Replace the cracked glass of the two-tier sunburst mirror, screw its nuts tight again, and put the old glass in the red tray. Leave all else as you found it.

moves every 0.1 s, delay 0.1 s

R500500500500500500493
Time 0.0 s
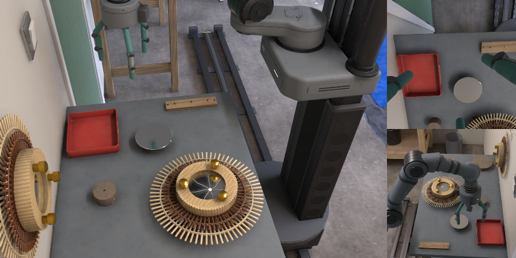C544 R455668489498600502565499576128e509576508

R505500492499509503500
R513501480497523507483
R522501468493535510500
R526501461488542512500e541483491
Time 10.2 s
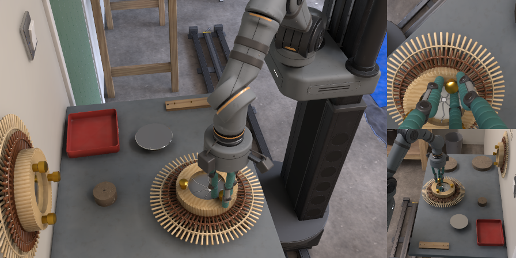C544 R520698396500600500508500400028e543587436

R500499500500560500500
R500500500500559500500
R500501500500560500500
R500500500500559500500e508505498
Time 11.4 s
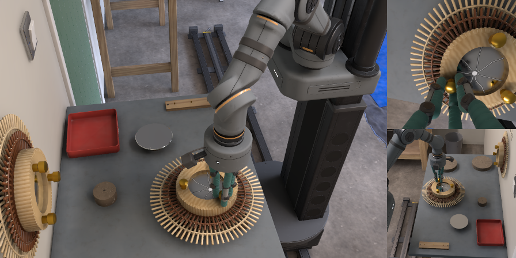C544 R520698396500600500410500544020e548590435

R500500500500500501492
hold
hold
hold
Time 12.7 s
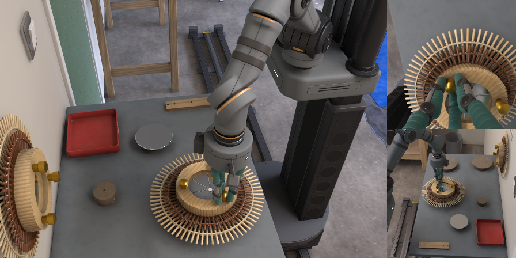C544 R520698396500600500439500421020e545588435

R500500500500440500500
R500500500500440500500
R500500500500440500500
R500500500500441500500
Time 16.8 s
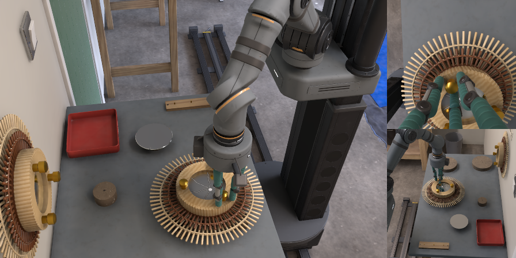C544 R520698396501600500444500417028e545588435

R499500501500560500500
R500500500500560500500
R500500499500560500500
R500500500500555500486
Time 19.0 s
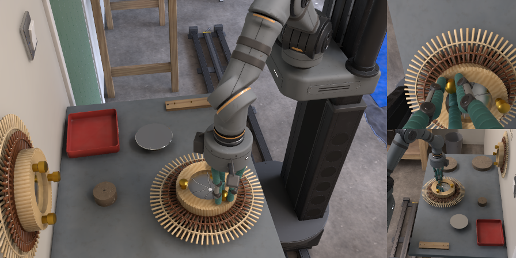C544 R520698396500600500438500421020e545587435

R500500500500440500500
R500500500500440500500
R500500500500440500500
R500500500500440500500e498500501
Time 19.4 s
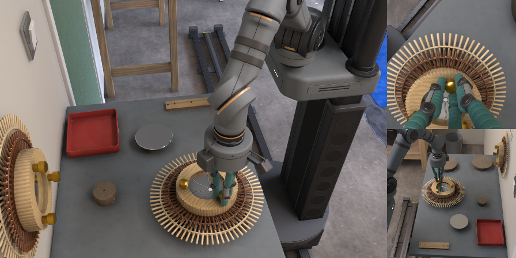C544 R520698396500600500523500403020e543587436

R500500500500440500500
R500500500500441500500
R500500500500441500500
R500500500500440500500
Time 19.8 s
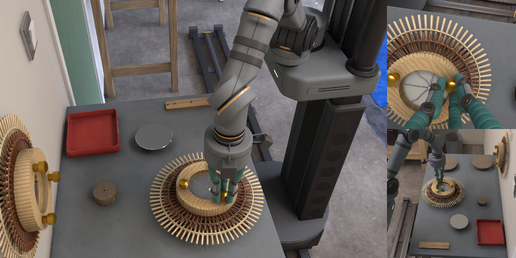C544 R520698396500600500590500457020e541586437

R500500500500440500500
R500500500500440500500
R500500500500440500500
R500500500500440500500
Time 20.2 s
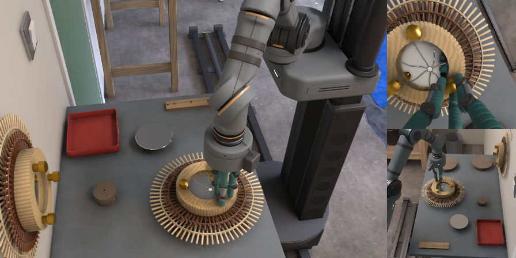C544 R520698396500600500590500544020e539586438

R500500500500440500500
R500500500500440500500
R500500500500440500500
R500500500500444500510e499500500
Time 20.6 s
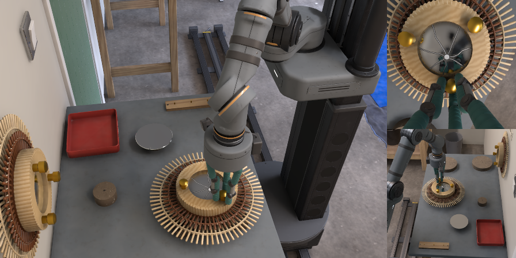C544 R520698396500600500522500598020e537587439

R500500500500465500508
R500500500500487500500
R499500500
hold
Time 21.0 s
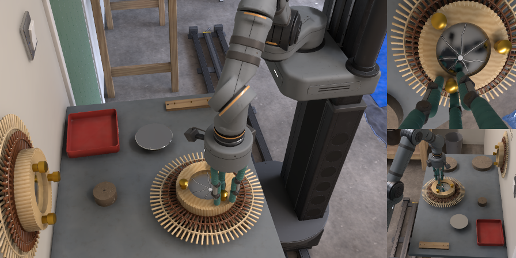C544 R520698396500600500479500598028e537587439

hold
hold
R500500500500525500500
R500500500500550500500
R501500500500559500500
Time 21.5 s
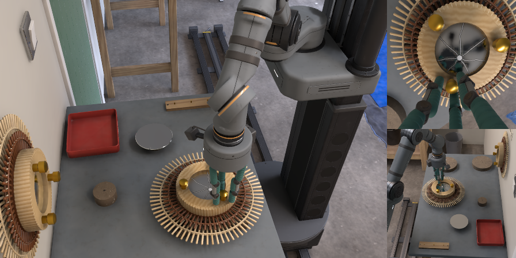C544 R520698396500600500494500600028e537587439

R501500500500560500500
R500500500500560500500
R499500500500560500500
R500500500500560500500
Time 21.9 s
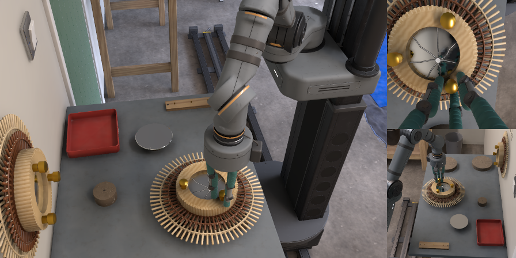C544 R520698396500600500574500568028e538586438

R500500500500560500500
R500500500500559500500
R500500500500560500500
R500500500500560500500
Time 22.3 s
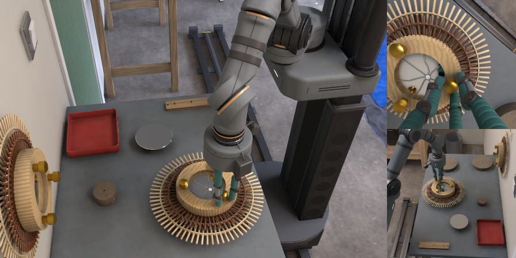C544 R520698396500600500599500485028e540586437

R500500500500559500500e508501497
R500500500500560500500
R501500500500561500500
R500500500500560500500
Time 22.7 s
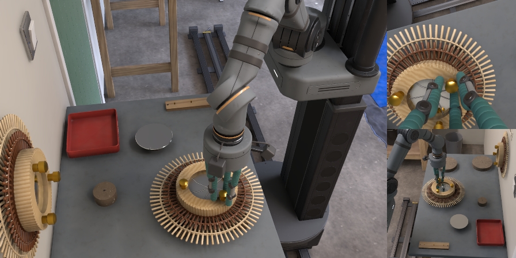C544 R520698396500600500550500413028e542586436

R500500500500560500500
R500499500500559500500
R500499500500559500500
R500500500500560500500
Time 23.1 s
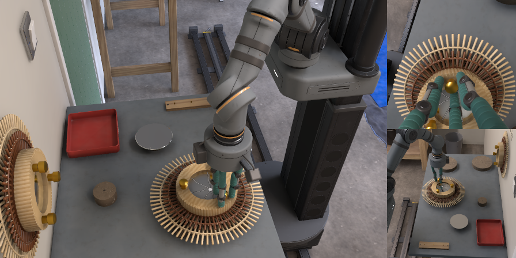C544 R520698396500600500464500407028e544587436

R500501500500560500500
R500500500500560500500
R500500500501560500500
R500500500501560500500
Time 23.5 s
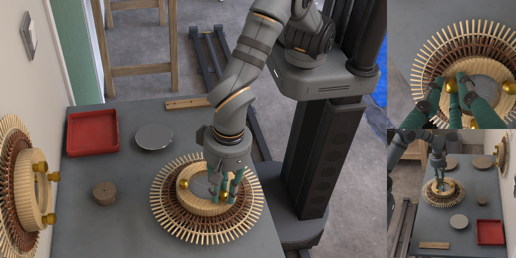C544 R520698396500600499409500459028e546588435

R500500500500555501486
R500500500500535501500
hold
hold
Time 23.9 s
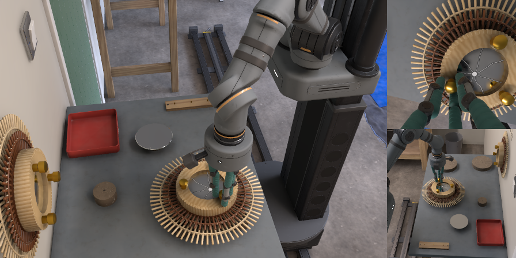C544 R520698396500600500408500540023e548589435

hold
R500500500500500500492
hold
hold
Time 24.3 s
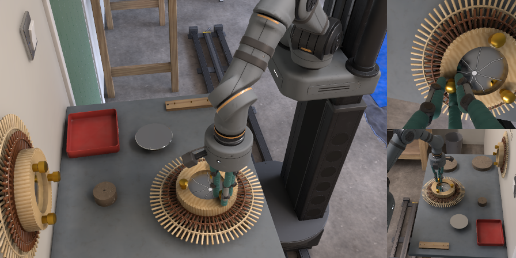C544 R520698396500600500410500544020e548589435

R500500500500475500500
R500500500500450500500
R500500500500441500500
R500500500500441500500
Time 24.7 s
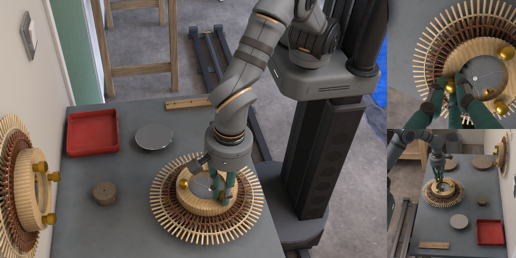C544 R520698396500600500400500509020e547588435

R500500500500439500500e498499500
R500500500500439500500
R500500500500441500500
R500500500500441500500
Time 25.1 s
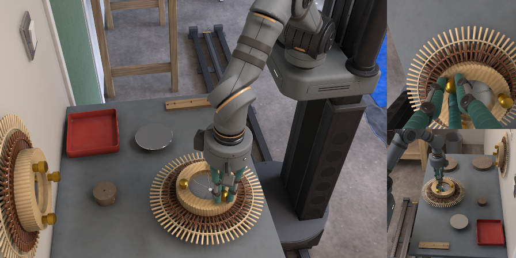C544 R520698396500600500431500428020e546587435

R500500500500440500500
R500500500500440500500
R500500500500440500500
R500500500500441500500
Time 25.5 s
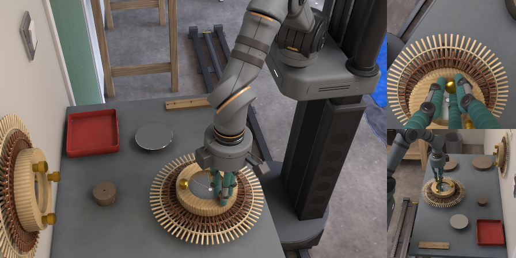C544 R520698396500600500513500401020e543586436

R500500500500441500500
R500500500500440500500
R500500500500440500500
R500500500500440500500
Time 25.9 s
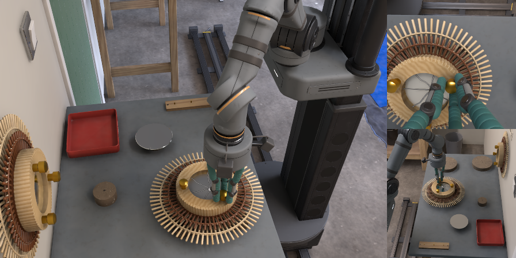C544 R520698396500600500585500447020e541586437

R500500500500440500500
R500500500500439500500
R500500500500440500500
R500500500500441500500
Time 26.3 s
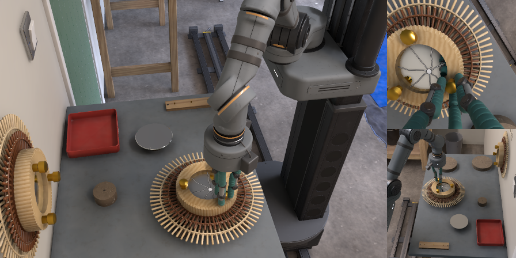C544 R520698396500600500594500534020e539586438

R500500500500440500500
R500500500500440500500
R500500500500439500500
R500500500500445500510e500500501
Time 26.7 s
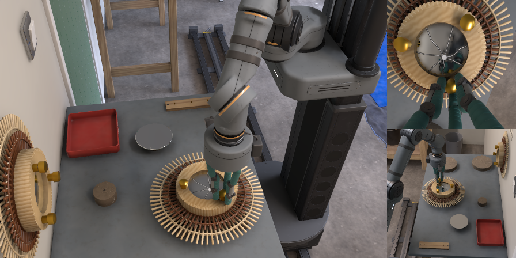C544 R520698396500600501532499595020e537587439

R500500500500465500508
R500500500500487500500
R499500500
hold
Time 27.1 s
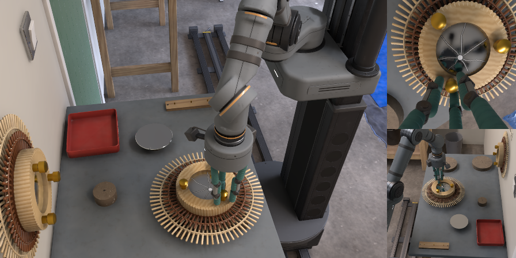C544 R520698396500600500479500598028e537587439

R500500500500500500500
hold
hold
hold
R500500500500525500500
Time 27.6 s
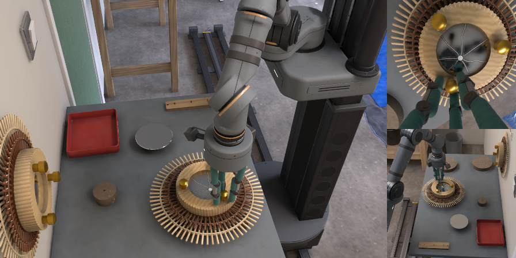C544 R520698396500600500479500598028e537587439

R500500500500550500500
R500500500500559500500
R500500500500559500500
R500500500500561500500
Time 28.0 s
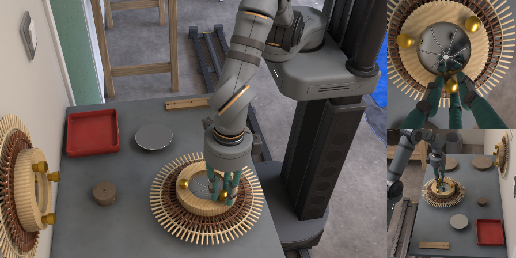C544 R520698396500600500536500593028e538587439

R500500499500560500500
R500500499500560500500
R500500500500560500500
R500500500500560500500
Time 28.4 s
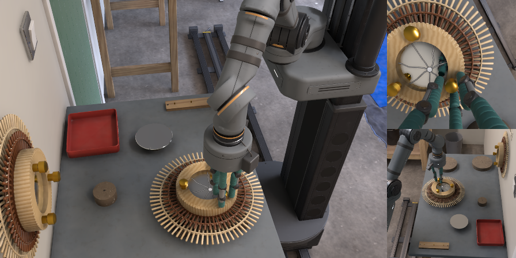C544 R520698396500600500598499519028e539586438

R500500500500560500500
R500500500500560500500
R500500500500560500500e509500497
R500500500500560500500
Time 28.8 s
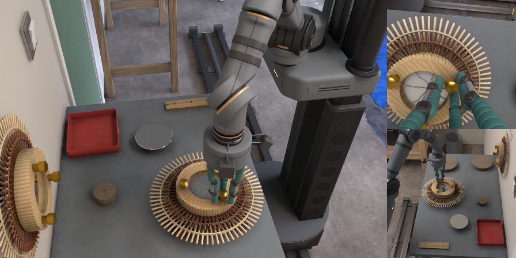C544 R520698396501600500576499435028e540586437

R501500500500559501500
R500500500500560501500
R500500500500559500500
R500500500500559500500
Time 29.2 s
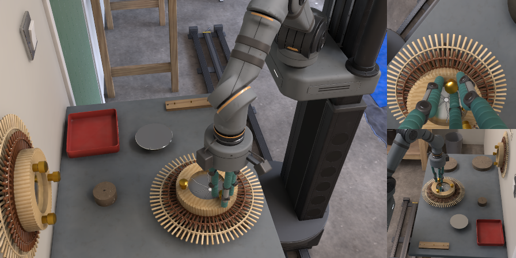C544 R520698396500600500507500400028e544587436

R500500500500559500500
R500500500500560500500
R500500500500561500500
R500500500500560500500
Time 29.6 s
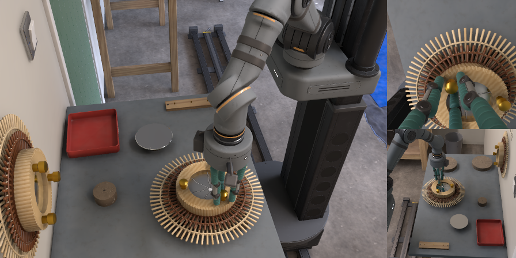C544 R520698396500600500420500440028e546587435

R500500501500560500500
R500500500500559500500
R500500500500556500486
R500500500501536500500
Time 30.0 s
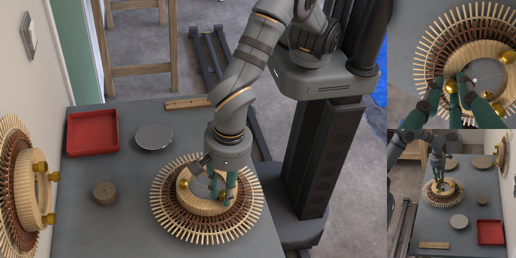C544 R520698396500600499403500524028e548588435

hold
R500500500
hold
R500500500500500500500
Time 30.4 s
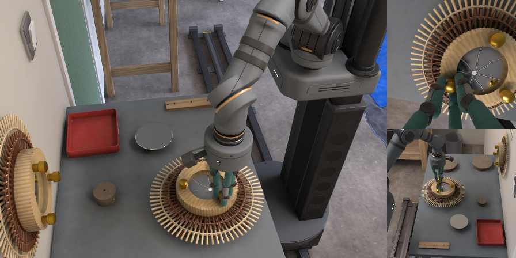C544 R520697396500600500410500544020e548589435

R500500500500500500492
hold
hold
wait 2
R500500500500475500500
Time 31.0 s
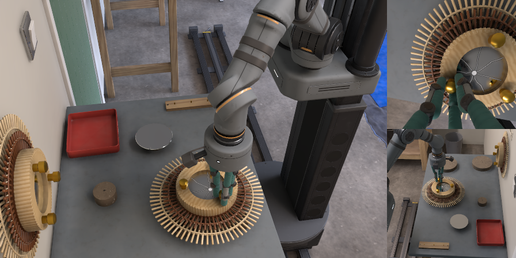C544 R520697396500600500410500544020e548589435

R500500500500450500500
R500500500500441500500
R500500500500441500500
R500500500500440500500
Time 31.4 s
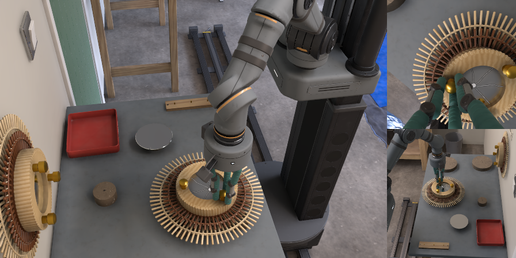C544 R520697396500600500403500477020e547588435

R500500500500440500500
R500500500500440500500
R500500500500440500500
R500500500500440500500e498499501
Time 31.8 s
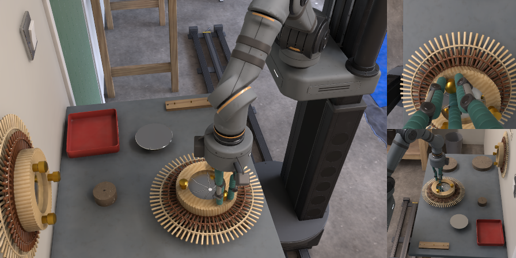C544 R520697396500600500458500409020e544587435

R500500500500440500500
R500500500500440500500
R500500500500440500500
R500500500500440500500
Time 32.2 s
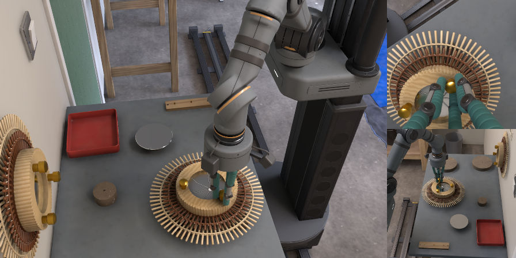C544 R520697396500600500534500406020e543586436

R500500500500440500500
R500500500500440500500
R500500500500441500500
R500500500500441500500
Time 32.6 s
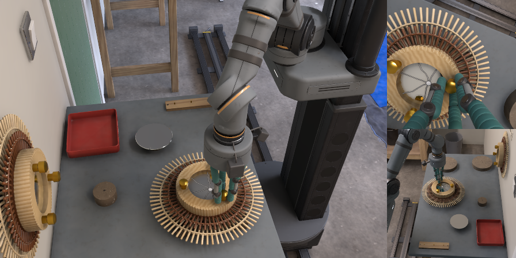C544 R520697396500600500598500479020e541586437

R500500500500440500500
R500500500500440500500
R500500500500440500500
R500500500500440500500
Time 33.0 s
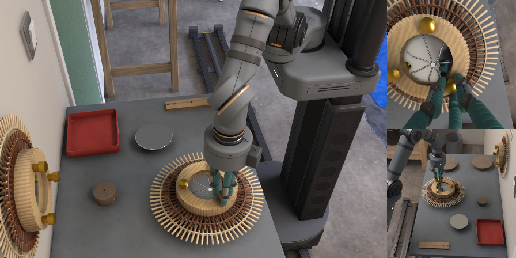C544 R520697396500600500578500563020e538586438

R500500500500440500500
R500500499500440500500
R500499500500444500500e500500501
R500497500500466500500
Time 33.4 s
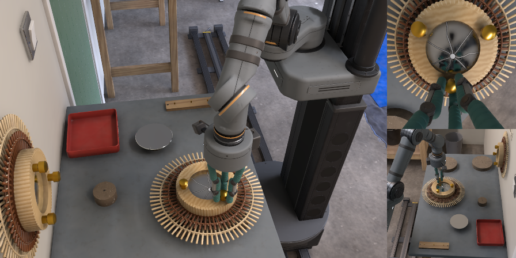C544 R520697396500600501499499600020e537587439

R500494500500488500500
R499495500
R499498500
hold
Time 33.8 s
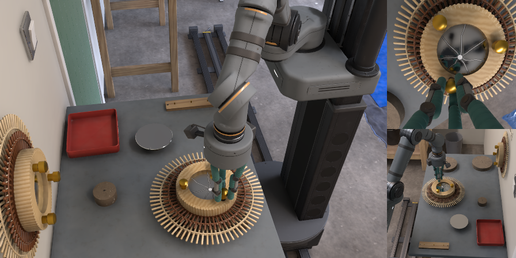C544 R520696396500600500479500598020e537586440

hold
R507491495500520500500
R514483490500541500500
R521485484500551501500
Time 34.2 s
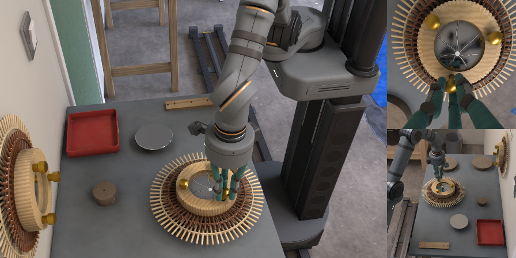C544 R522693395501600500500500600020e538586440

R526493481500553501500
R528500479500554500500
R528505480500554500500
R527509480499555500500
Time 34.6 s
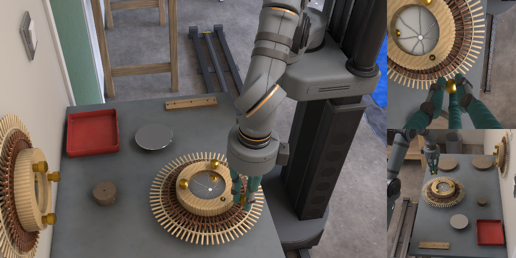C544 R533691386500600501571500570020e546586435

R526513481499555500500
R522519483499555500500
R518524485499552500500
R515532489499543499500
